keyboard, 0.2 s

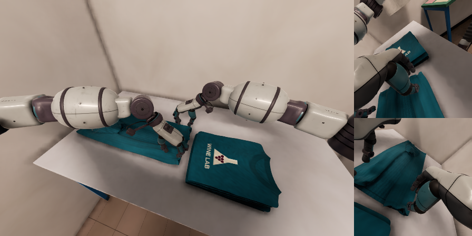R 42 491 488, -3 100 1, -95 -3 30, 41, tips 22 27 153, 30 89 155, 6 90 155. L -22 491 298, 2 100 -1, -95 2 30, 42, tips 22 -27 153, 30 -90 154, 6 -90 154. Base. Head 9 43. Camera 561, 0 68 73, 100 0 0

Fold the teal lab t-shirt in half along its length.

R> f9 s1 x1 middle 0 -1 0 L> a3 f8 l1 x1 thumb 0 4 0 index 0 -1 0
